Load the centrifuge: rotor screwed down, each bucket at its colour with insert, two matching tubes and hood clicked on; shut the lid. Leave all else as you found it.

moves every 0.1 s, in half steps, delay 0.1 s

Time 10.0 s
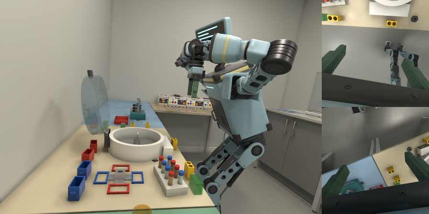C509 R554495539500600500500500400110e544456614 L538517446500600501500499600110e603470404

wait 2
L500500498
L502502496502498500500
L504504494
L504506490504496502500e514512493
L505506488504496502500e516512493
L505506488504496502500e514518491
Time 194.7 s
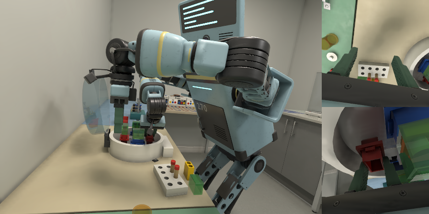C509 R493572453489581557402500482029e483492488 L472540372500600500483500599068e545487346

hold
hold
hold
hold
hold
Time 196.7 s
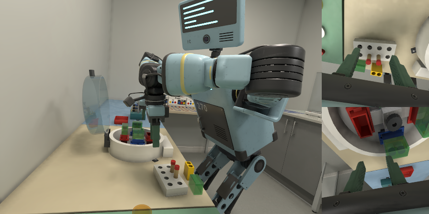C509 R486552463491589544402500481041e477477515 L507556386511599502485500599059e560493335

R440498593464500494500 L606548545503502488500e525520485
R438498593464500492500 L600546541502502490500e518522489
R440498591464502492500 L584540534502500492500e510520496
R446496585468502493500 L557528523502500494500
R455496568474500497500 L531514513
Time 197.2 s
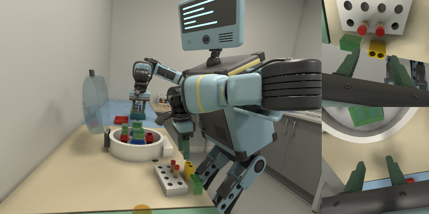C509 R472552485498599515402500482041e479481552 L531567395519598503485500599059e564497332

R470500545482500497500 L514506505
R483498525490500498500
R492498508
hold
hold
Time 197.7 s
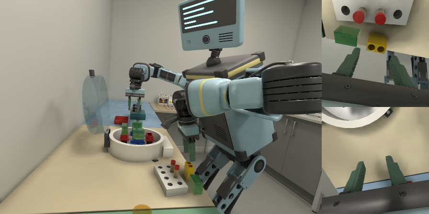C509 R464551496500600500402500482041e485486570 L535569397520598504485499599059e565498332

hold
L502514500
L504530500
L508542502
L508544502
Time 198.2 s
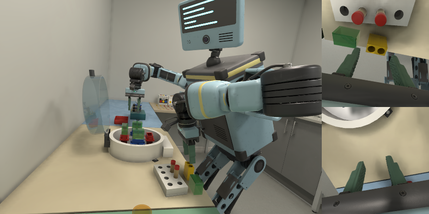C509 R464551496500600500402500482041e485486570 L535573397520598504485499599059e564501332

L506532502
L502518500500500500477
hold
hold
hold
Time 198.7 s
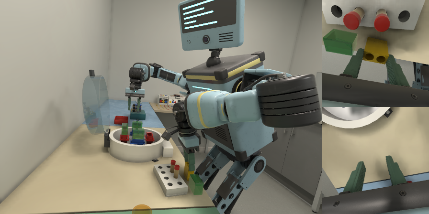C509 R464551496500600500402500482041e485486570 L537579398521598504485499599044e564504332

hold
L500498500
L500494500500500500490
L500482502
L496466504
L485446521e478468511
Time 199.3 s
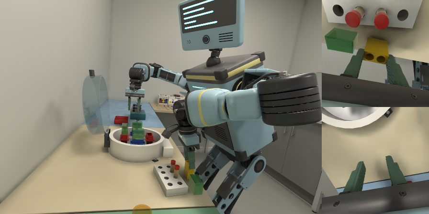C509 R464551496500600500402500482041e485486570 L536575398521598504485499599044e564502332

L468434542e451458526
L447438567500498500500e422462546
L432452585e403470565
L426462594
L424460596502498500500
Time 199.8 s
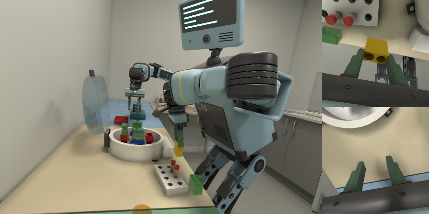C509 R464551496500600500402500482041e485486570 L524561414521598503485500599044e549494341

L426460596
L426460596500498500500e426478592
L426462594e434480595
L428466593500498502500e444486595
L434484583e454498588
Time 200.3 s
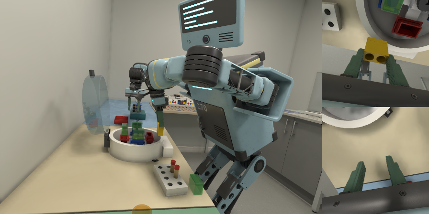C509 R464551496500600500402500482041e485486570 L502550442522598504483500598044e524488370

L445506569500498500500e464508578
L466524542e478516547
L485532517e491516518
R500500500 L496524502
hold
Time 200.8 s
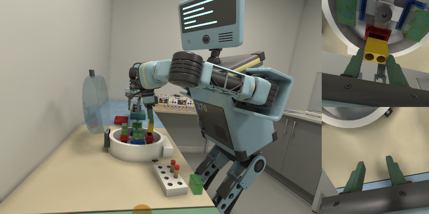C509 R464551496500600500402500482041e485486570 L494554452522598504482500598044e519491382

hold
hold
L500510498
L500520498
L500524498
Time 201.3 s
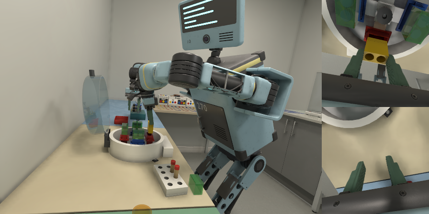C509 R464551496500600500402500482041e485486570 L494557452522598504482500598044e518493382

L500524500
L502530500
L502536500500500502500
L502546500
L502554498
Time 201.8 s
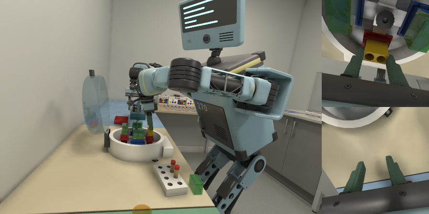C509 R464551496500600500402500482041e485486570 L494564452520598505482499598044e518497382

L502554498
L504550498e496518506
L504540500e498512504
L504540500e498520502
hold
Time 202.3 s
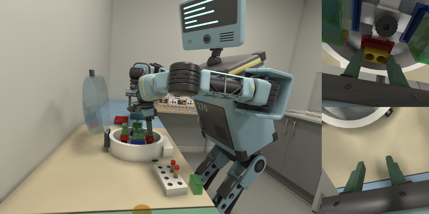C509 R465551496500600500402500482041e485486570 L494569452520598504482499598044e518499382

L502538498
L502522498
L500506498500500498500
L500504498
L500504498
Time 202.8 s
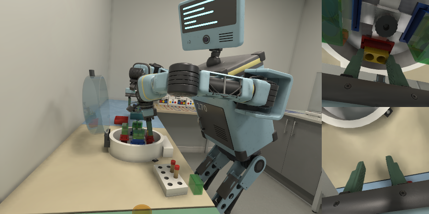C509 R464551496500600500402500482041e485486570 L494569452521598505482499598044e518499382

hold
hold
hold
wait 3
L500504498500500500512
hold
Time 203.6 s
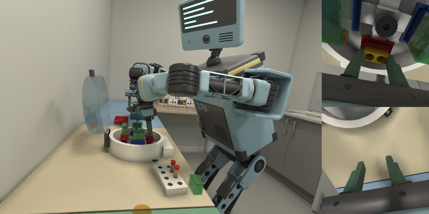C509 R464551496500600500402500482041e485486570 L494569452521598505482499598052e518500382

hold
hold
L500498500
L500486500
L500470498
